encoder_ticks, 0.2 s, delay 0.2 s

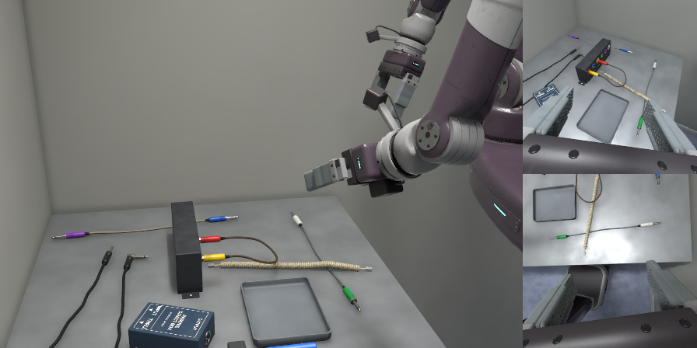R joints 59 -4 20 129 39 42 70, 270 -347 315, 36 20 -91, 35 -93 -7, 94. L joints 5 -2 37 129 113 51 8, 397 66 313, 51 -68 -52, -83 -54 -12, 94. Torso joints 843. Base. Camera 482 920 653, 4 -93 -37, -100 -4 0
2722,2005,2273,3517,2493,2522,2845,94,2103,2030,2472,3515,3330,2629,2143,94,843,0,0,2048

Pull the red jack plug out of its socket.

2715,1998,2272,3524,2495,2518,2849,94,2114,2033,2472,3514,3320,2634,2143,94,843,-4,-83,2004
